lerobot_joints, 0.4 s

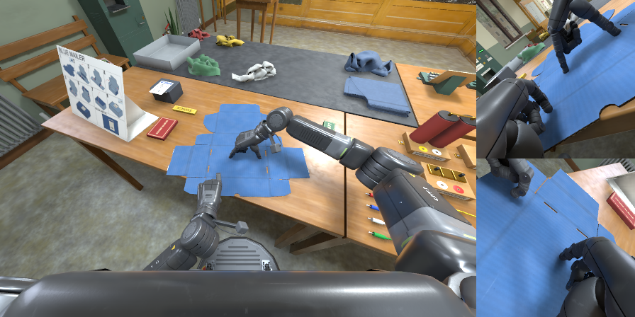R joints 63 29 -72 86 88 -61 -41, 468 -27 12, 1 0 -100, 3 100 0, 75, tips 15 -15 122, 16 107 123, 6 44 74, -10 40 66, -21 39 60. L joints -10 20 -48 134 -45 -69 52, 324 73 -3, 44 -1 -90, -90 2 -44, 36, tips 16 -12 111, 15 -82 113, 6 -44 75, -10 -40 67, -21 -39 60. Torso joints 289. Base. Head 0 53. Camera 84 0 549, 57 0 -82, 0 -100 0
{"right_j1.pos": 63.4, "right_j2.pos": 28.8, "right_j3.pos": -72.2, "right_j4.pos": 86.3, "right_j5.pos": 87.7, "right_j6.pos": -61.0, "right_j7.pos": -41.1, "right_grip.pos": 78, "right_thumb_x.pos": 15.1, "right_thumb_y.pos": -14.7, "right_thumb_z.pos": 122.1, "right_index_x.pos": 15.5, "right_index_y.pos": 107.2, "right_index_z.pos": 123.1, "right_middle_x.pos": 6.0, "right_middle_y.pos": 43.9, "right_middle_z.pos": 74.0, "right_ring_x.pos": -9.7, "right_ring_y.pos": 39.8, "right_ring_z.pos": 66.3, "right_little_x.pos": -21.5, "right_little_y.pos": 39.0, "right_little_z.pos": 59.9, "left_j1.pos": -9.8, "left_j2.pos": 20.0, "left_j3.pos": -48.2, "left_j4.pos": 133.5, "left_j5.pos": -44.5, "left_j6.pos": -68.7, "left_j7.pos": 52.0, "left_grip.pos": 38, "left_thumb_x.pos": 15.5, "left_thumb_y.pos": -11.9, "left_thumb_z.pos": 111.4, "left_index_x.pos": 15.3, "left_index_y.pos": -82.2, "left_index_z.pos": 112.8, "left_middle_x.pos": 6.0, "left_middle_y.pos": -43.9, "left_middle_z.pos": 74.7, "left_ring_x.pos": -9.7, "left_ring_y.pos": -40.5, "left_ring_z.pos": 66.5, "left_little_x.pos": -20.8, "left_little_y.pos": -39.0, "left_little_z.pos": 60.0, "t1.pos": 288.8, "forward.pos": 0.0, "left.pos": 0.0, "turn_left.pos": 0.0, "pan.pos": 0.1, "tilt.pos": 52.7}

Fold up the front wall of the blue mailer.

{"right_j1.pos": 62.3, "right_j2.pos": 29.0, "right_j3.pos": -72.6, "right_j4.pos": 86.0, "right_j5.pos": 87.6, "right_j6.pos": -60.4, "right_j7.pos": -41.5, "right_grip.pos": 63, "right_thumb_x.pos": 23.0, "right_thumb_y.pos": -1.7, "right_thumb_z.pos": 126.1, "right_index_x.pos": 16.6, "right_index_y.pos": 99.9, "right_index_z.pos": 125.2, "right_middle_x.pos": 5.9, "right_middle_y.pos": 43.4, "right_middle_z.pos": 74.6, "right_ring_x.pos": -9.8, "right_ring_y.pos": 39.8, "right_ring_z.pos": 66.1, "right_little_x.pos": -21.3, "right_little_y.pos": 39.0, "right_little_z.pos": 59.9, "left_j1.pos": -5.4, "left_j2.pos": 19.1, "left_j3.pos": -47.3, "left_j4.pos": 133.1, "left_j5.pos": -40.3, "left_j6.pos": -70.8, "left_j7.pos": 49.8, "left_grip.pos": 38, "left_thumb_x.pos": 15.5, "left_thumb_y.pos": -11.9, "left_thumb_z.pos": 111.3, "left_index_x.pos": 15.3, "left_index_y.pos": -82.3, "left_index_z.pos": 112.7, "left_middle_x.pos": 6.0, "left_middle_y.pos": -43.9, "left_middle_z.pos": 74.8, "left_ring_x.pos": -9.7, "left_ring_y.pos": -40.5, "left_ring_z.pos": 66.6, "left_little_x.pos": -20.6, "left_little_y.pos": -39.0, "left_little_z.pos": 60.1, "t1.pos": 288.1, "forward.pos": 0.0, "left.pos": 0.3, "turn_left.pos": 0.0, "pan.pos": 0.2, "tilt.pos": 52.5}
